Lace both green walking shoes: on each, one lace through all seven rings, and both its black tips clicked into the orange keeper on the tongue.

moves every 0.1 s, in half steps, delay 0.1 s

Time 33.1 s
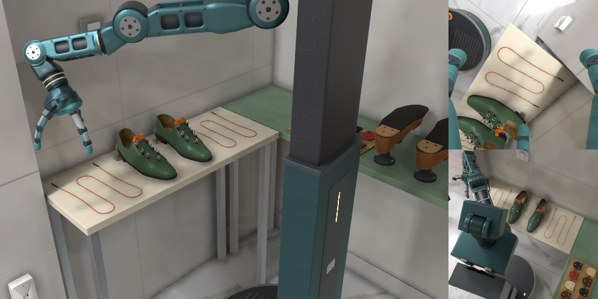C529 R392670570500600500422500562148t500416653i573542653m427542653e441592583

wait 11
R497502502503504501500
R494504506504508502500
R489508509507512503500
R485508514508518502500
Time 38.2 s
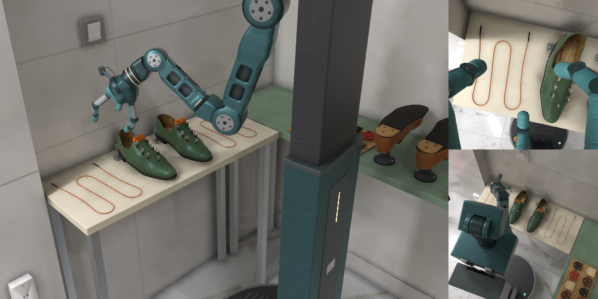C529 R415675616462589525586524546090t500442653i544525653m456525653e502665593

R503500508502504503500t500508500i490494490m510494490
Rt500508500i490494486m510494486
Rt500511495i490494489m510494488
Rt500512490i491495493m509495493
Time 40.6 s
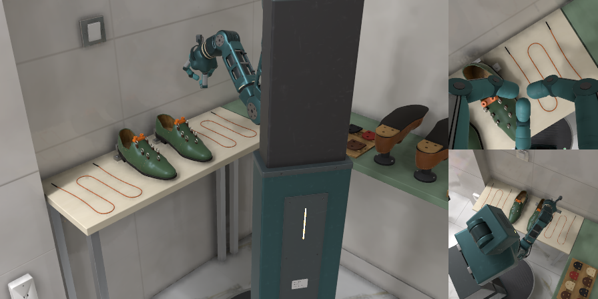C529 R478676688488588546594526476013t500485637i512507636m488507636e529666609

hold
hold
hold
hold
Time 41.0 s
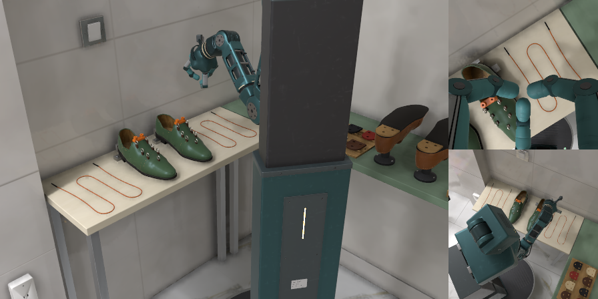C529 R478676688488588546594526476013t500485637i512507636m487507636e529666609

R508498509491506501500
R514498517484510501500
R511498517
hold
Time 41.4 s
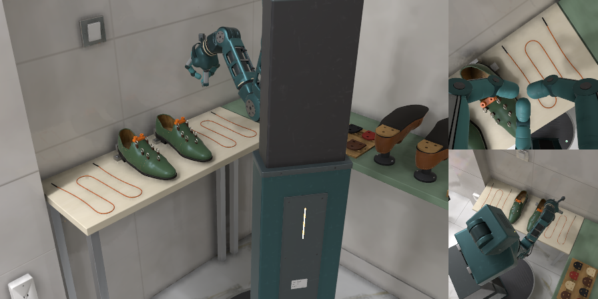C529 R479675690490591541592524470013t500485637i512507636m487507636e528665612

hold
R499500498500500500500
hold
R500502500
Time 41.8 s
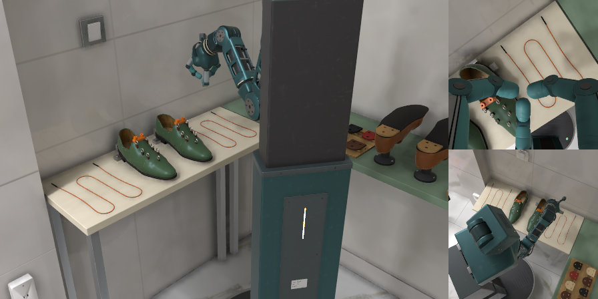C529 R480676690490591540592524470013t500485637i512507636m487507636e527665613

R499516503496500498500
R496534505491498497500
R492562510482496495500
R488588515477494494500
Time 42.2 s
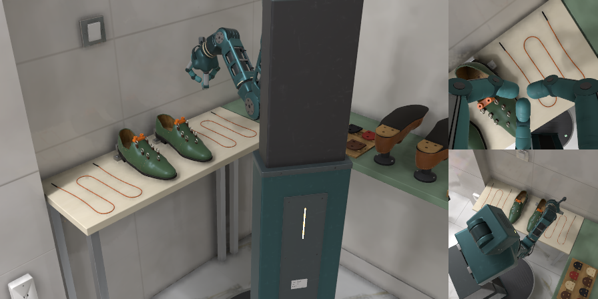C529 R479680691491593536593521470013t500485637i512507636m487507636e527664614

R486606516473492491500
R485610517471490492500
R486610516471490492500
R488610515474492493500
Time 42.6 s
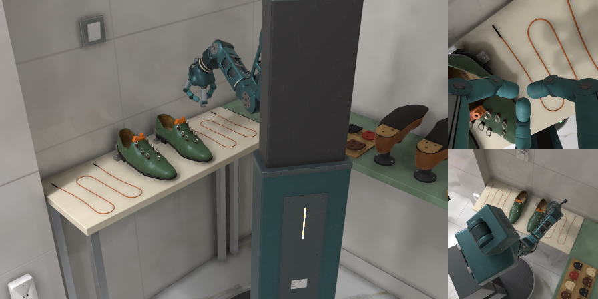C529 R476702694495598517596510472013t500485637i512507636m487507636e525662620

R488610510477494494500
R489604509481494493500
R492580505488496496500
R496554500494498499500
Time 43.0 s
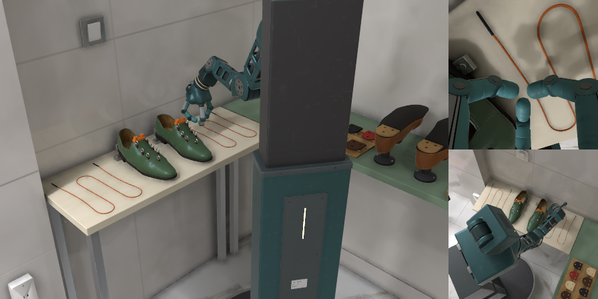C529 R474723696500600501597500476013t500485637i512507636m487507636e520656631

R501528497
hold
R502500499500500500500
hold
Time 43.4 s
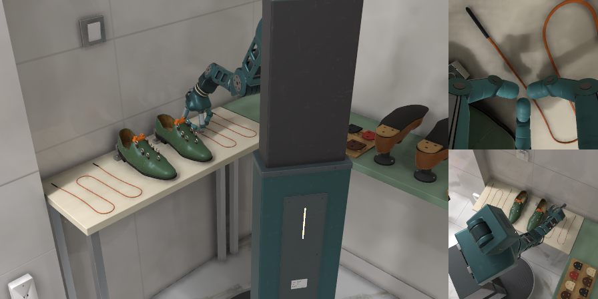C529 R474728695500600500597500476013t500485637i512507636m487507636e519654634

hold
R491508501498498501500
R487516501498498504500
R487522501501498502500
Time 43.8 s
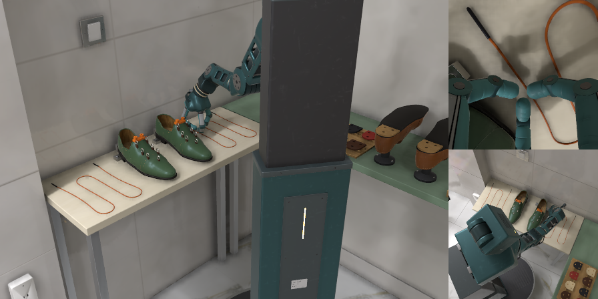C529 R473729696500600499597500477013t500485637i512507636m487507636e518653635

R491524501502498499500
R496520500
R498516501502500499500
R502512499
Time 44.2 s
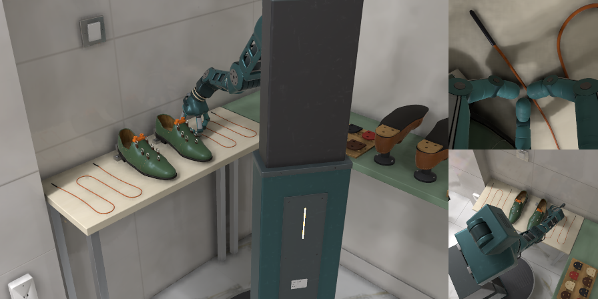C529 R471733696499600500597500478012t500486636i512507636m488507636e516651638

Rt500502501i499499501m501499501
Rt500504501i497498501m503498501
hold
Rt500503501i497498501m503498501
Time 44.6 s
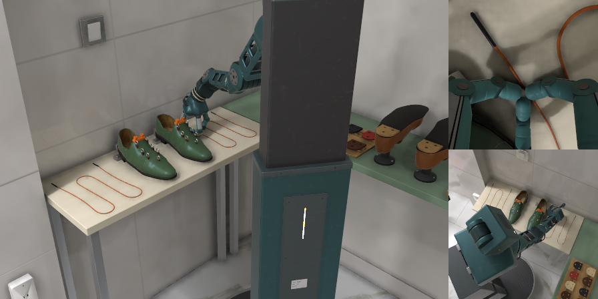C529 R471733696499600501597501478006t500490635i510506635m490506635e516650638

Rt500503501i497498501m503498501
Rt500503501i497498501
Rt500504501i497498501m503498501
Ri496498501m504498501
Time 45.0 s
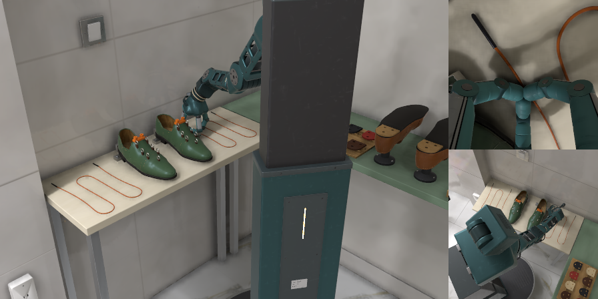C529 R471733696499600501597501477000t500492636i507504636m492504636e516650638

Rt500499500
Ri499500499m505497499
Rt500501499i498499499m501499499
Rt500505498i495497497m505497497
Rt500507496i492495494m508496494
Rt500508495i490494493m510494493
R504512495
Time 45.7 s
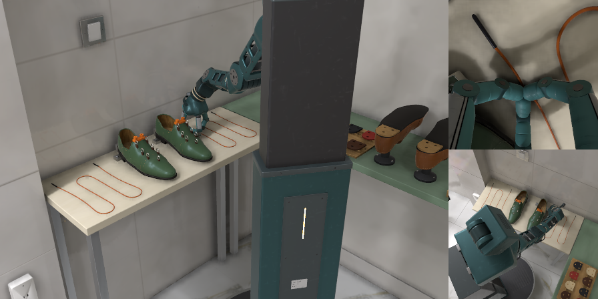C529 R471733696499600501597501477000t500493636i507504637m493504636e516650638

R504502495
R507492493
R527490483
R549492469
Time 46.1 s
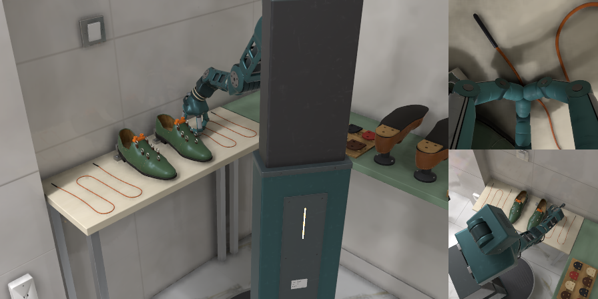C529 R472732696500600500597500478000t500493637i507504637m493504637e517652636

R566498455i490494492
R573500451
R576500451
R572502453
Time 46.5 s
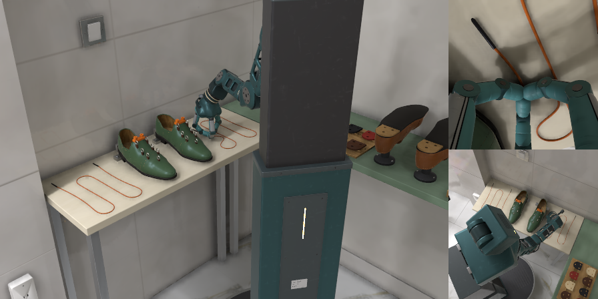C529 R485732687500600500597501477000t500493637i507504637m493504637e525660624

R559502462
R544502472
R524500485t500504496i494496494m506497495
R508500495t500498498i501500497m499500498
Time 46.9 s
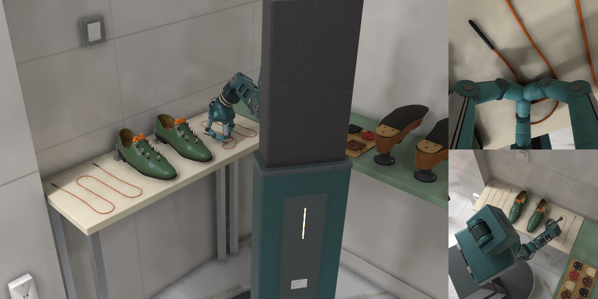C529 R496732680500600500597501477000t500493637i507504637m493504637e532665613

Rt500493499i505503499m495503499
Rt500493500i506504500m494504500
hold
hold
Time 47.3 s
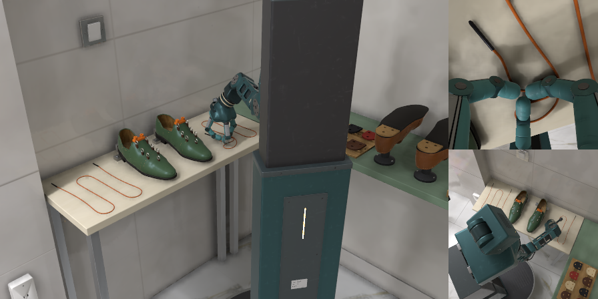C529 R497732679500600500597500478011t500486636i512507636m489507636e533665612

hold
hold
hold
R498486501500498500500
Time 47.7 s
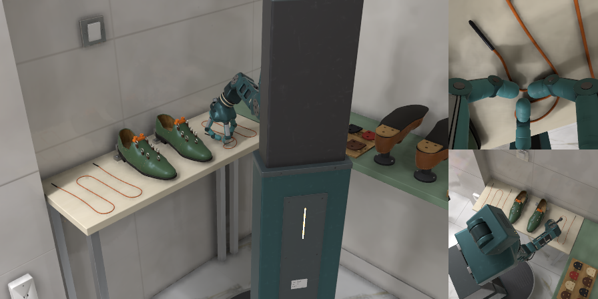C529 R497732679500600500597500478014t500485636i513508637m487508636e533665613

R496476505500492500500
R482478516500472500500
R468488528497448499500
R458494539497432499500
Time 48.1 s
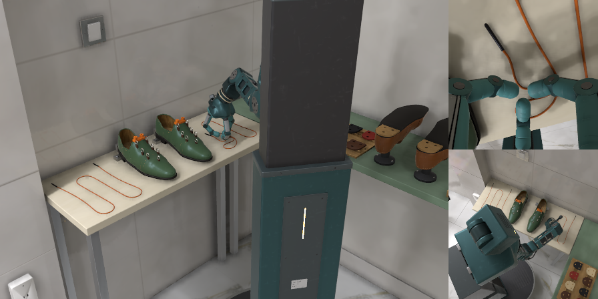C529 R494728681500600500600500490014t500485636i513508637m487508636e532665615

R455498541498430501500
R465502530500446500500
R478504517501466502500
R492504505501484502500
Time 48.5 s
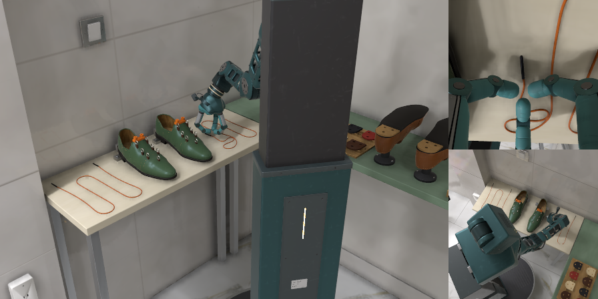C529 R486728688501600499595500533014t500485636i513508637m487508636e525656632

R498500501500494500500
hold
hold
hold
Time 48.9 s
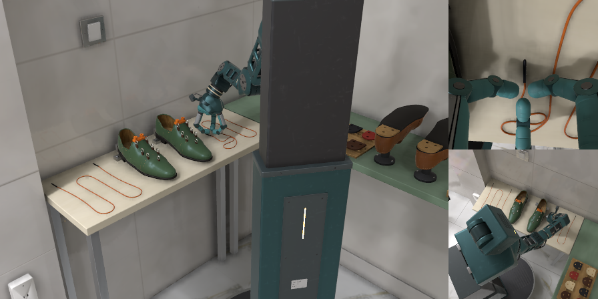C529 R486728688500600500593500537014t500485636i513508637m487508636e524654635

hold
R503512501498502501500
R503522501
R503524501
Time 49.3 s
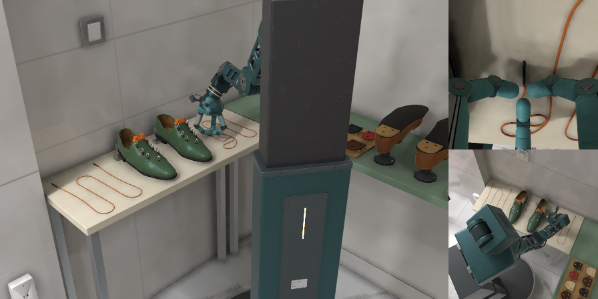C529 R486730689500600499593500536014t500485636i513508637m487508636e524654636

R501520502503498501500
R503518501
R502516499
hold
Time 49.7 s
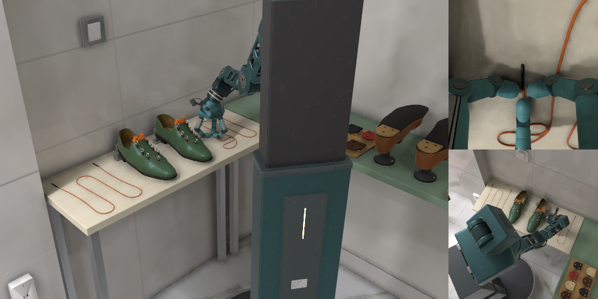C529 R486733689500600500593500537013t500485636i513508636m488507635e523653637

Rt500505500i496498500m502499502
hold
Rt500504501
R501512497t500504501i497498501m502499503
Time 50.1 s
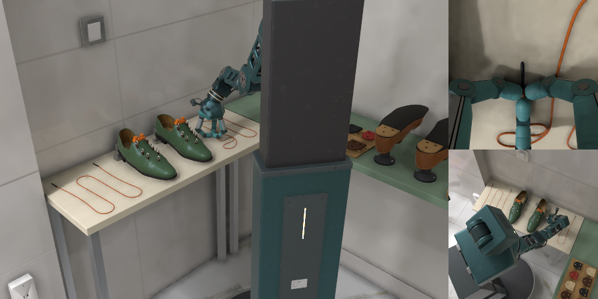C529 R486733689500600500593500537005t500490635i510506635m490506634e523653637

Ri497498501
Rt500504501i497498501m502499503
Rt500504500i496498500m497502502
Rt500499500i498499500
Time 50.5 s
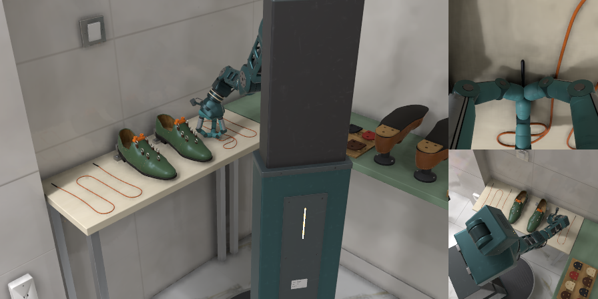C529 R486733689499600500593500537001t500493637i508505637m492505635e523653637

Rt500503498i496498497m502499499
R501514497t500505497i493496495m505497498
Rt500507496i491495494m508496496
hold
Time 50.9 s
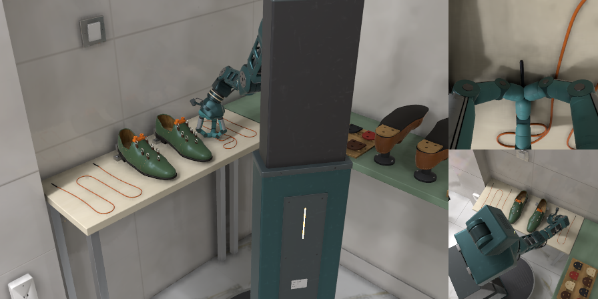C529 R486733689499600500593500537000t500493636i508505636m493504634e523653637

R501506497
R501494497
R501482497
R501470497t500507495i491495493
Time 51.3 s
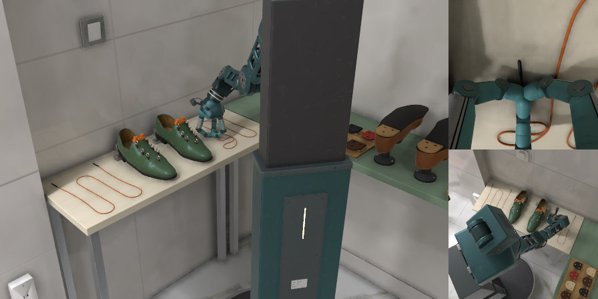C529 R486732689500600500593500537000t500493637i508505637m493504635e523653637

R502472499
R500484500
R500496500
hold
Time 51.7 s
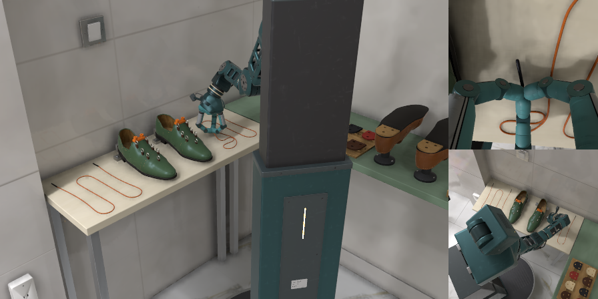C529 R487728689500600500593500537000t500493637i508505637m493504635e524655635

hold
hold
hold
hold
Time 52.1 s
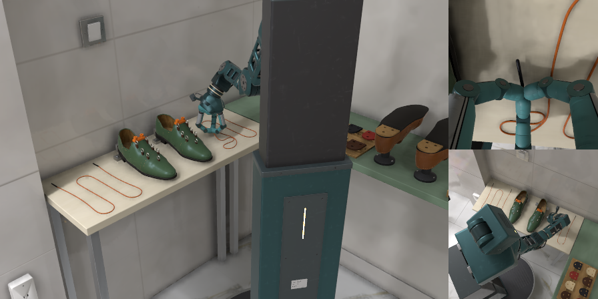C529 R486728689500600500593500537000t500493637i508505637m493504635e524655635

hold
hold
R500492500e499492498
R500476500e499476498
R500458500e501462497
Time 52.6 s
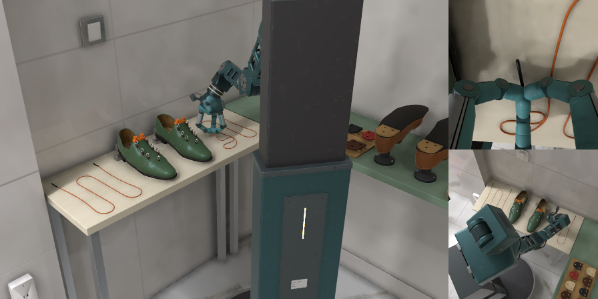C529 R486728689500600500593500537000t500493637i508505637m493504635e524654635

R500448500e501458497
R502448499e501460497
R500454500e501460497
R500462500e499458498
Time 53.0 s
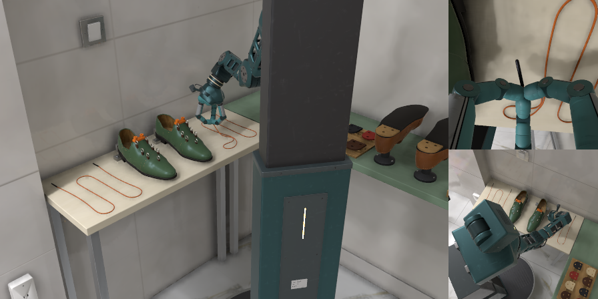C529 R486718689500600500593500537000t500493637i508505637m493504635e524646634

R500472500e499456503
Re499470503
hold
hold
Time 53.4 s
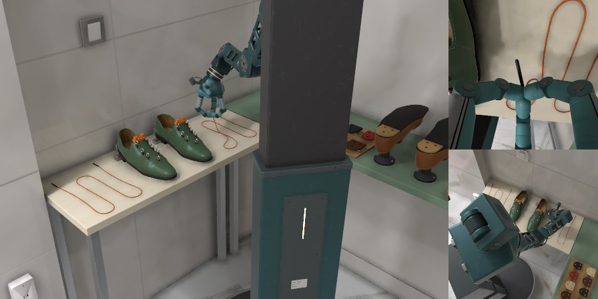C529 R486712689500600500593500537000t500493637i508505637m493504635e524638635

hold
hold
R499494491504490500500
R498490482509476503500
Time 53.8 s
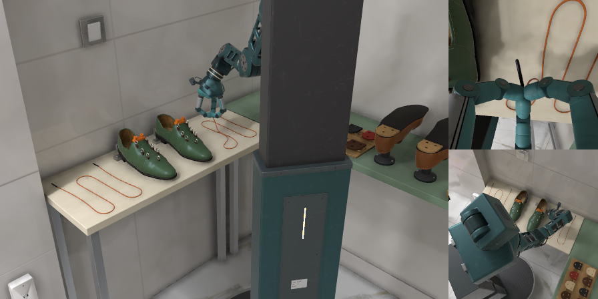C529 R487712689500600500593500537000t500493637i508505637m493504635e524639635

R499498465516452506500
R501510454523432509500
R504518443528420510500
R504516443528418510500
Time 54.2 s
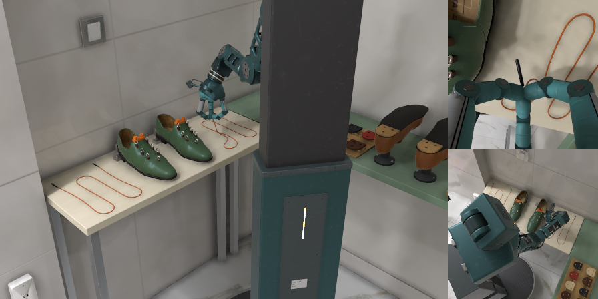C529 R486712683494599510577498563000t500493637i508505637m493504635e526643627

R501514442530418509500
R497514444531418511500
R492514443531420511500
R487514447530426509500
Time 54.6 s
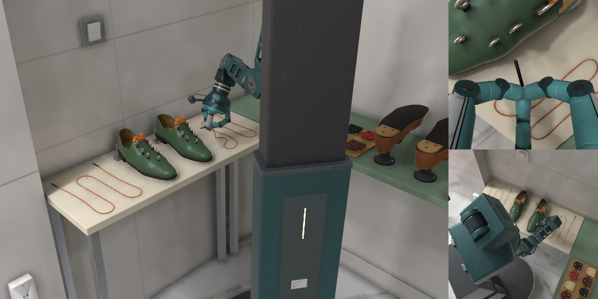C529 R486715672477595523531485594000t500493637i508505637m493504635e530648614

R481514460523446506500
R480516477514468503500
R487510492506486501500
hold
